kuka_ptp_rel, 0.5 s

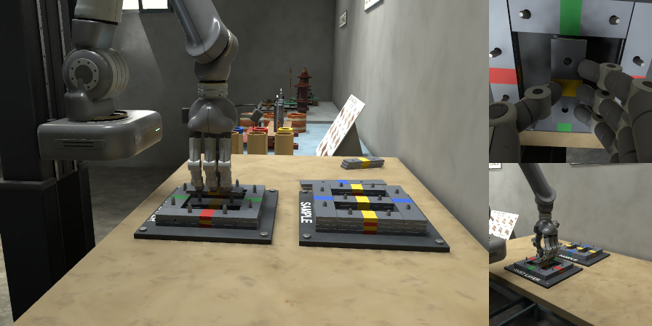R joints 0 7 -20 144 -4 35 57, 353 -102 80, 0 0 -100, 2 -100 0, 15, tips 0 -22 176, 30 17 178, 0 17 178, -30 16 178. Torso joints 772. Base. Camera 531 -979 334, -12 96 -24, 99 13 -1

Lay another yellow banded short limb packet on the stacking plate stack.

PTP_REL {A1 1.01, A2 3.83, A3 0.97, A4 0.44, A5 4.41, A6 -4.66, A7 -1.65}
GRIP(0.5)
